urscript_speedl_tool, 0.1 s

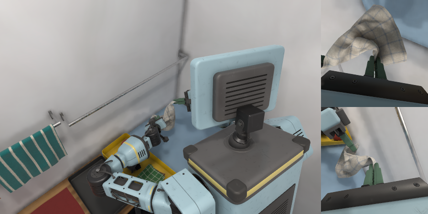R 104 765 832, -82 43 38, -23 -85 48, 2. L 1 867 796, 10 34 93, -83 54 -11, 5. Base. Camera 1099, 2 70 72, 100 -2 0

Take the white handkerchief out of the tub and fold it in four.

speedl(in_tool([0.000, 0.000, 0.000, 0.00, 0.00, 0.00]), a=5) # right
rq_move(248) # right
speedl(in_tool([-0.002, 0.000, -0.006, 0.00, 0.00, 0.00]), a=5) # left
rq_move(220) # left
set_base([0.000, 0.000, 0.00])
